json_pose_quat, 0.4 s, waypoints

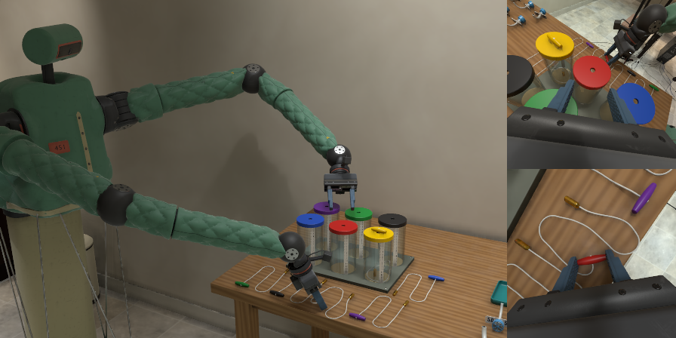R 979 309 3, 23 35 -91, 83 -56 0, 49. L 860 582 192, 52 -62 -59, -77 -64 0, 60. Camera 1930 -906 922, -67 67 -31, 72 70 -4
{"right": {"position": [0.979, 0.309, 0.003], "rotation": [0.103, -0.861, -0.460, -0.190], "gripper": 0.049}, "left": {"position": [0.860, 0.582, 0.192], "rotation": [0.193, 0.808, -0.376, 0.411], "gripper": 0.060}}

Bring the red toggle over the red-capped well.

{"right": {"position": [0.979, 0.309, 0.006], "rotation": [0.103, -0.861, -0.460, -0.193], "gripper": 0.039}}
